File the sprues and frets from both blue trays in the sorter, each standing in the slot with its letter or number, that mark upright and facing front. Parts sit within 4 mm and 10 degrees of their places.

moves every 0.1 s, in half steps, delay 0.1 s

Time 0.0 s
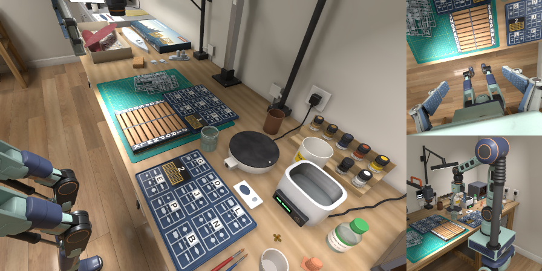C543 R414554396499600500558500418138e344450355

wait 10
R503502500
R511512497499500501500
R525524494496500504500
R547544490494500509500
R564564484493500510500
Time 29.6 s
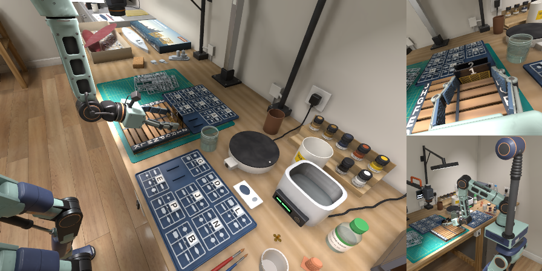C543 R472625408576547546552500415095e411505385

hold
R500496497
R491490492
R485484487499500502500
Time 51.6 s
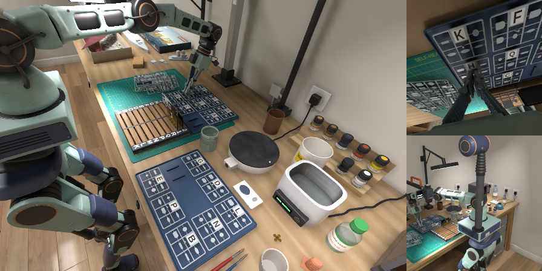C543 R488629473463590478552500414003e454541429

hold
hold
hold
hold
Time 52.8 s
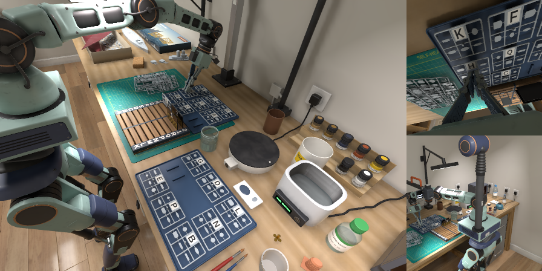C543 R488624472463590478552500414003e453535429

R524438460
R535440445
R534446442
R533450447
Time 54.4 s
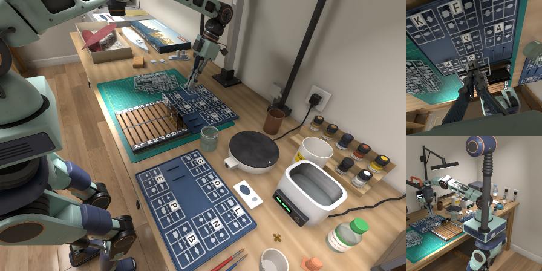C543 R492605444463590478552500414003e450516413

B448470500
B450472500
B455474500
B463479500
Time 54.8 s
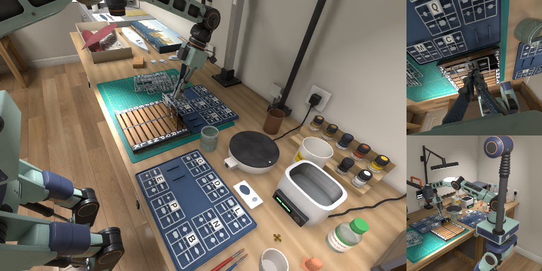C543 R478605419464591478552500414003e435515386

B473485500
B486492500
hold
R502502501
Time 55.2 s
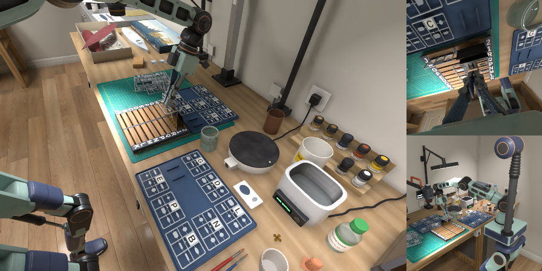C543 R473605411464591479552500414003e431515378

hold
hold
hold
hold
R497500503504500495500
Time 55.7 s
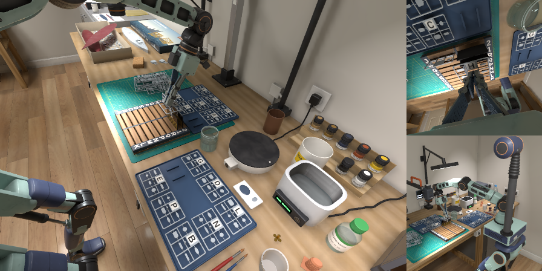C543 R474605412464591478552500414003e431515378

R495500506506500490500
R489498512511500481500
R486500517515500473500
R481500518519500469500
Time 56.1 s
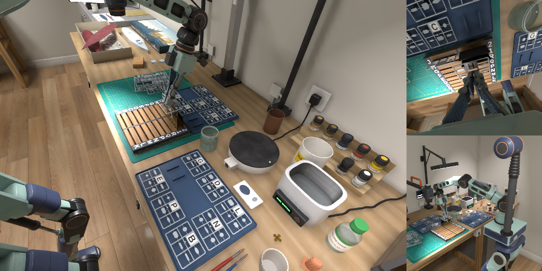C543 R472605414473595484552500414003e423501379

R481500518520500467500
R483500517519500466500
R480500517519500466500
R481502518519498469500
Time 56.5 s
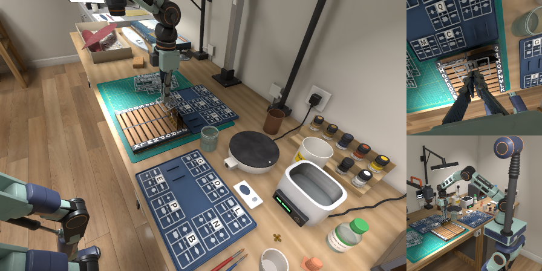C543 R469605417495600497552500414003e412488377

R483504520519498469500
R483504520520500467500
R480502520520500467500
R480504520520500467500
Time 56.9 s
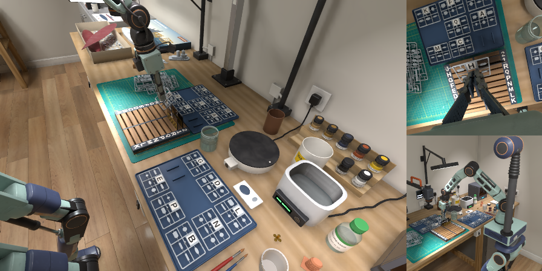C543 R464606422522596514552500415003e397476374

R483506520520500467500
R484504521519500466500
R482504521519500466500
R483508520520500467500
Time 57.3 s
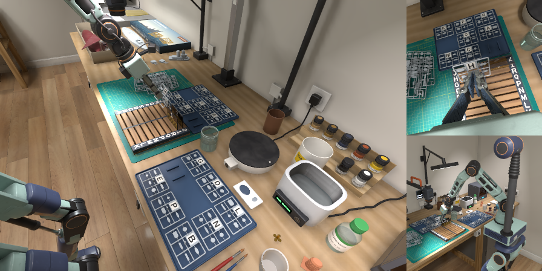C543 R460607425542587526553500415003e389475376

R487512515520500467500
R489516512520500467500
R489520509520500467500
R493526505520500467500
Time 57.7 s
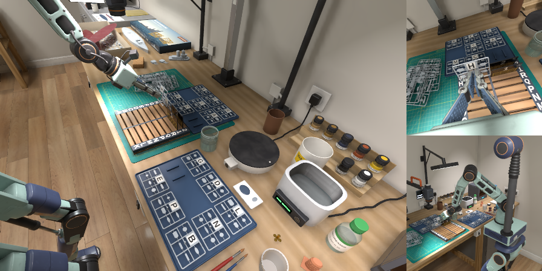C543 R457610429564566539552500415003e379485387

R497528500519500469500
R500530500515498473500
R500530503511498481500
R503534503506500490500
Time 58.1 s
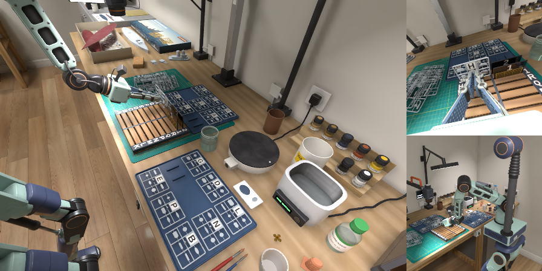C543 R456617429575546547553499415003e374503398

R504532501504500495500
R504520501501500498500
hold
R499500502
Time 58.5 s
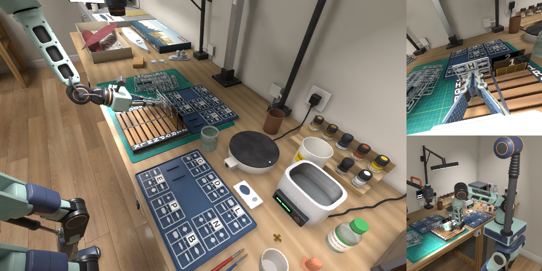C543 R457622429577542548553500415003e375509400

hold
hold
R500500500493500499500
R497500500487502497500
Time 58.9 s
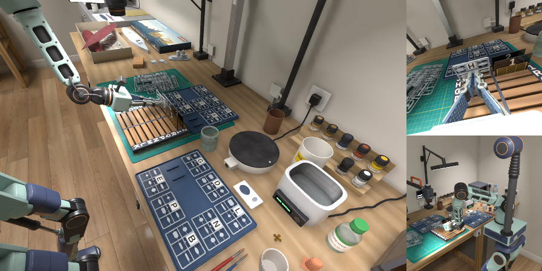C543 R457622429577543547553497415003e374509400

R497504500490502496500
R500510500
R502512501
R497510503
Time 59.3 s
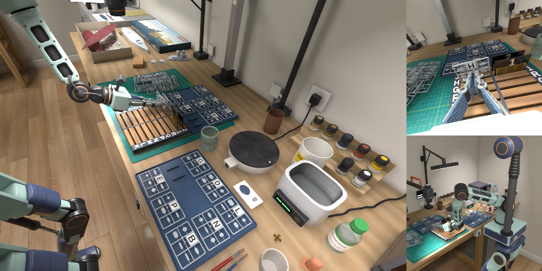C543 R457624429578544544552493415003e372509401

R497510500503500503500
R500512497509500505500
R501516496508500507500
R501516498506500505500
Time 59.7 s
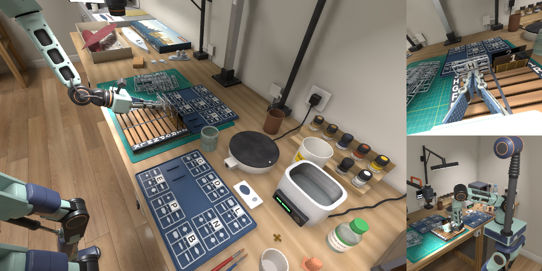C543 R457626429577544546552498415003e375512401

R501508498
hold
hold
hold
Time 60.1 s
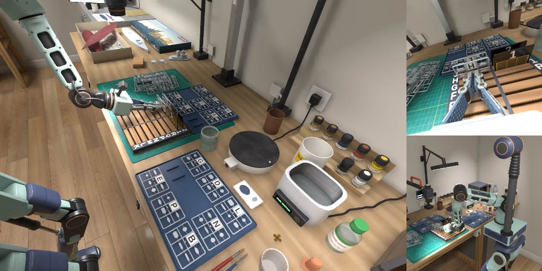C543 R457627429577544547552500415003e376513402

hold
hold
R500502500
hold
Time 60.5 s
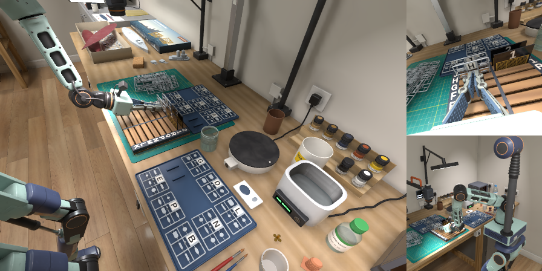C543 R457627429577544547552500415003e376513402

hold
hold
hold
R500502500500500500510
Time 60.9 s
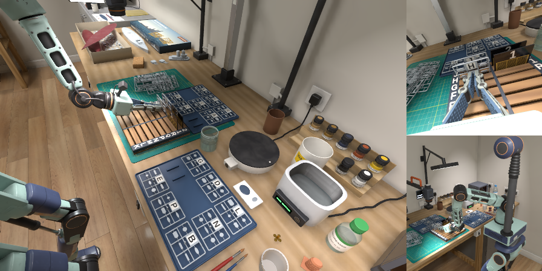C543 R457627429577544547552500415003e376513402

R500502500500500500508
hold
hold
R500500500
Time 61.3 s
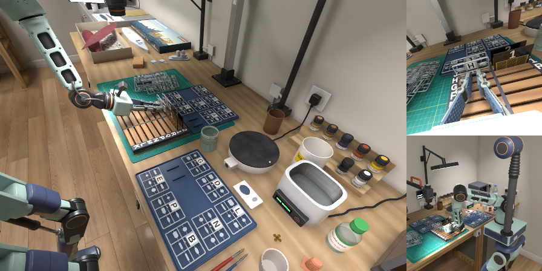C543 R457628429577544547552500415014e376513402

R493492496
R485486487499500502500
R489484480495502506500
R501488477489504512500
